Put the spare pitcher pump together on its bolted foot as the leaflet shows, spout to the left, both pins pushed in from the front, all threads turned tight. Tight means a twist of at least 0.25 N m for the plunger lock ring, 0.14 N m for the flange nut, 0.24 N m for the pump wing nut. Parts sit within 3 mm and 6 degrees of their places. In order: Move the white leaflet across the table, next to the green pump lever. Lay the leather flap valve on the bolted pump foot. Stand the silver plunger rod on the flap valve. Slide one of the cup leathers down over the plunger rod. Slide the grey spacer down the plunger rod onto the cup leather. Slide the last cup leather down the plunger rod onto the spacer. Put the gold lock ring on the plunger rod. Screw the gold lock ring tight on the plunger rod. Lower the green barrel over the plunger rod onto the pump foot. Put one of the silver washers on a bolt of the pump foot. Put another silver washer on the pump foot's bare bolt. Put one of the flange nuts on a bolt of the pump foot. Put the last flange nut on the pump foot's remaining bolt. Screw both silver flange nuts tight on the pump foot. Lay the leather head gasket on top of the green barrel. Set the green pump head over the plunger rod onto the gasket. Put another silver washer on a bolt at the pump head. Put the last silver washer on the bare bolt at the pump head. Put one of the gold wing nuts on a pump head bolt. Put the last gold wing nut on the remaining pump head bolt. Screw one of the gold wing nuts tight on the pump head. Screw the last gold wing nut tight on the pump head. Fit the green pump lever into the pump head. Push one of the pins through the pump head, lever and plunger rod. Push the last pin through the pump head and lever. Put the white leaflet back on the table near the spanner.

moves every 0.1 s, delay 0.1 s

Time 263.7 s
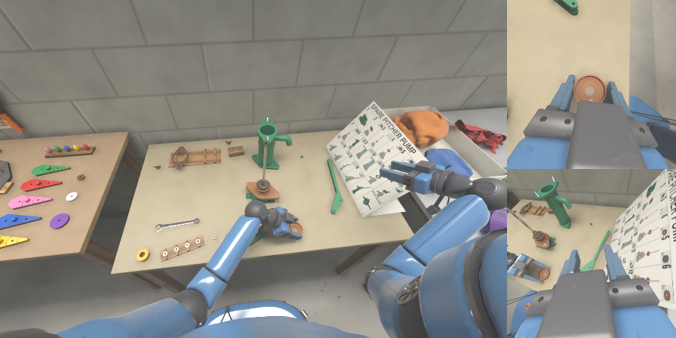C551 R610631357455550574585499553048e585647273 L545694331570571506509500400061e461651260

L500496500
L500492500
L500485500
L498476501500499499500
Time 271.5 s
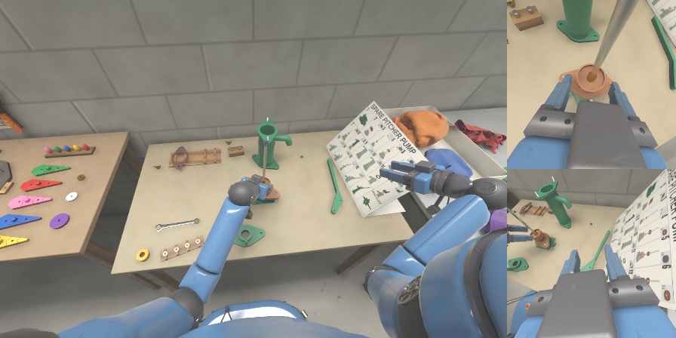C551 R610631357455550574585499553048e585647273 L507669364528571565592500461072e457653257

L457505477498482500500
L445509477498475500500
L439510476498472499500
L438508476499471499496
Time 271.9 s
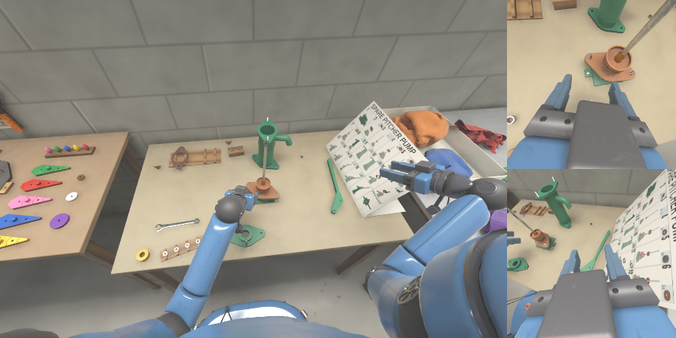C551 R610631357455550574585500553048e585647273 L490670355512572568599499485072e452655247

L438507474500470499500
L440507472500470500494
L441508469499471500500
L441508467499471500500
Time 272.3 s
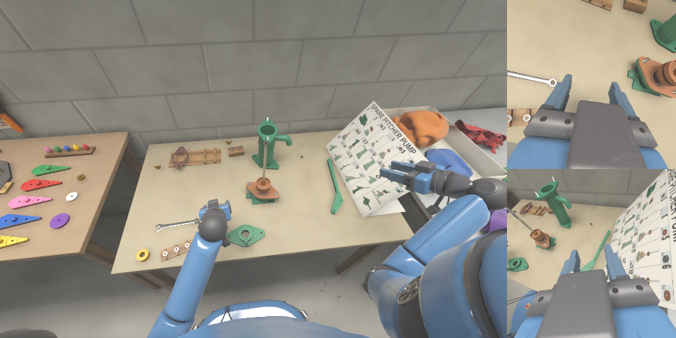C551 R610631357455550574585499553048e585647273 L463674343483573566596497529072e446656233

L440507469499470501494
L440507470499469501500
L440506469499469502496
L441504468499469502500
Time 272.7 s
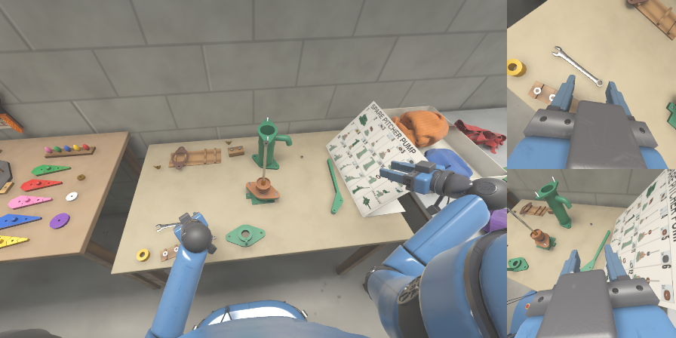C551 R610631357455550574585499553048e585647273 L434677327453574549570497572056e444655223

L444503465499469503500
L448504463499470503500
L458506467500474503500
L468508474500480503500
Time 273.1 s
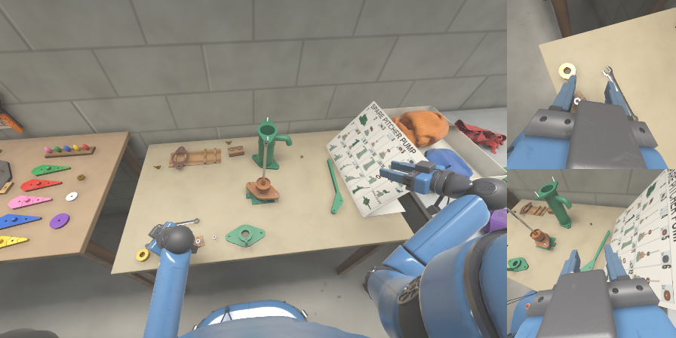C551 R610631357455550574585499553048e585647273 L410679312435572522532500595056e446654221

L480509484500488502500
L489508493500494501500
L495505498
hold
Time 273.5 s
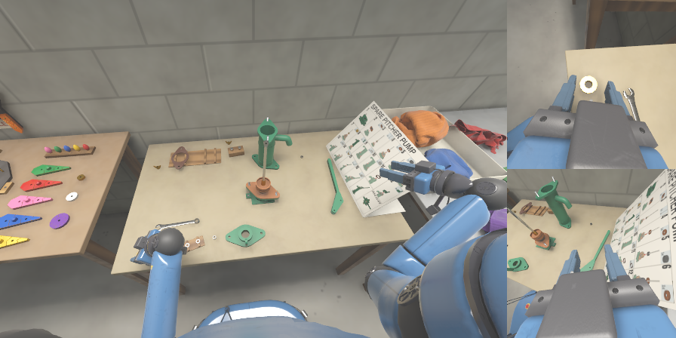C551 R610631357455550574585499553048e585647273 L403682306431571512517500599056e447654220

hold
hold
hold
L497506500
L494513500500501500500
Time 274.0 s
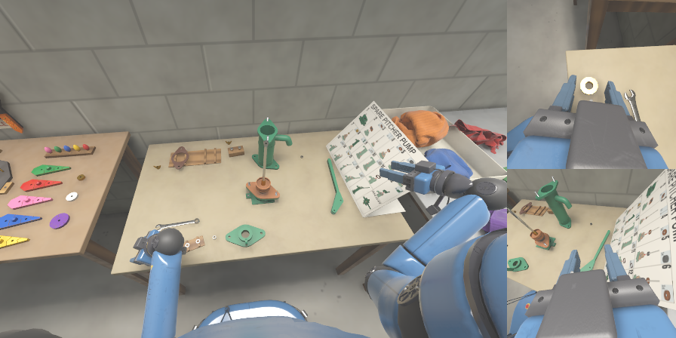C551 R610631357455550574585499553048e585647273 L402684306430571511516500599056e448654220

L493517500
L494517500
L495514501
L496510501
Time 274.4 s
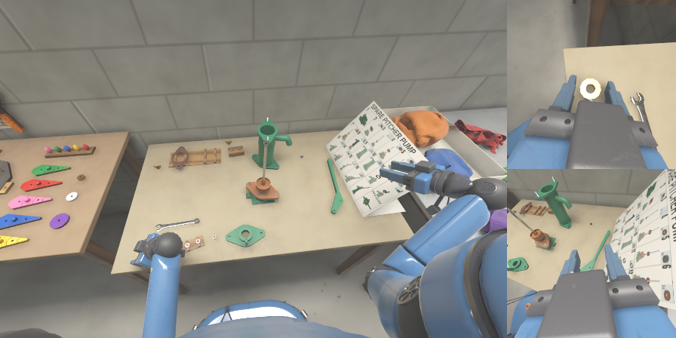C551 R610631357455550574585499553048e585647273 L399691306430571512517500599056e448654220

L498505500
hold
L500500500
L500500500500500500494
hold
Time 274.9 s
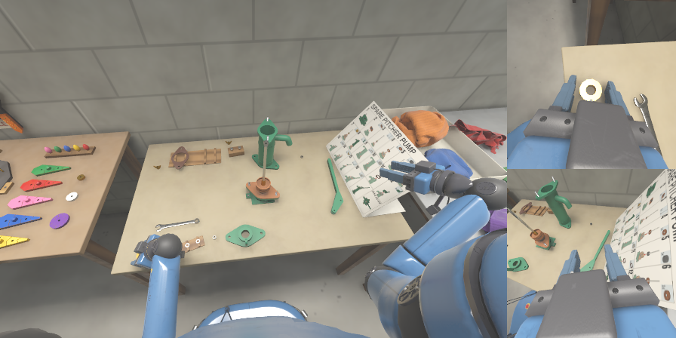C551 R610631357455550574585499553048e585647273 L399693306430571512517500599056e449654220

hold
L500499500500500500494
hold
L500500500500500500494
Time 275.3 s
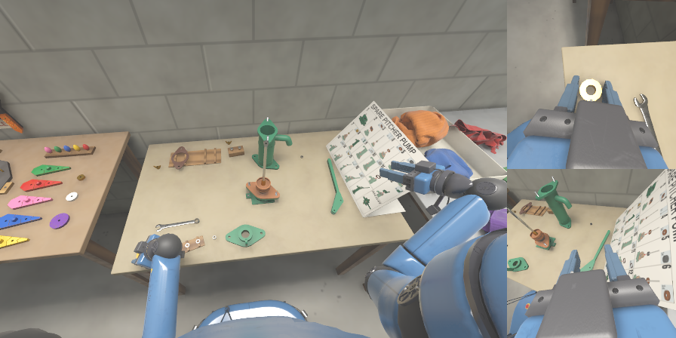C551 R610631357455550574585499553048e585647273 L399692306430571512517500599045e449654220

hold
L500500500500500500494
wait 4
L500497500
L500493500
L500485500
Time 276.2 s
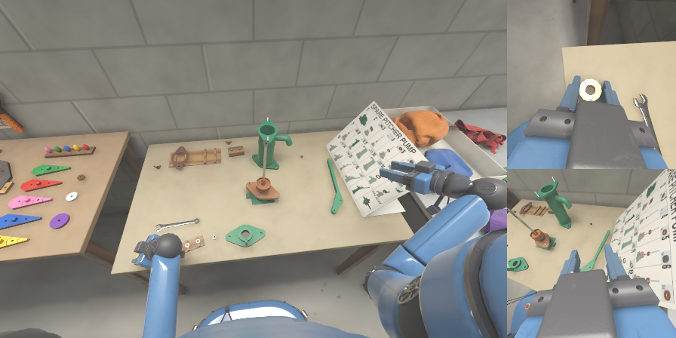C551 R610631357455550574585499553048e585647273 L399692306430571512517500599041e449654220

L501477502500501500500
L510470509499505500500
L520465517498509500500
L530464524498513500500
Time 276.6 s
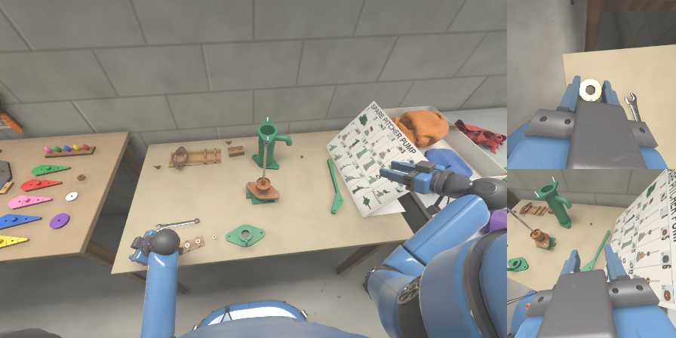C551 R610631357455550574585499553048e585647273 L402681309431571515522501597041e447655223

L538466527498516499500
L543467527498518499500
L545468528498519500500
L545468529499519500500
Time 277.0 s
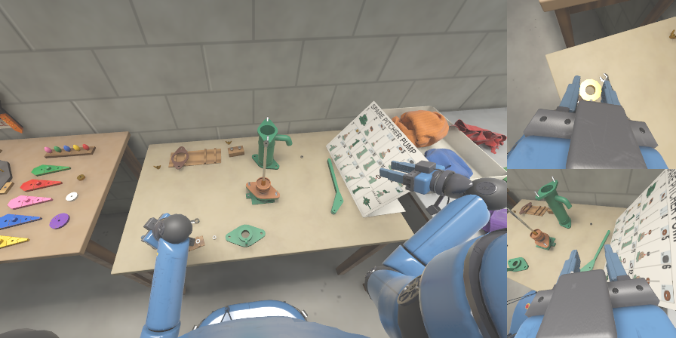C551 R610631357455550574585499553048e585647273 L419666320438572529546504589041e446655232

L544468529500519500500
L544468530500519501500
L544467530501519501500
L544466530503519501500
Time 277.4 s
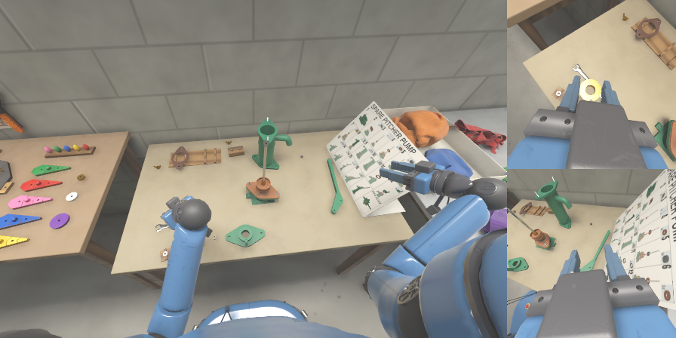C551 R610631357455550574585499553048e585647273 L436653332446572544567505574041e449655242

L544466530503519502500
L544466529503518502500
L545466528503517501500
L545467527503517500500
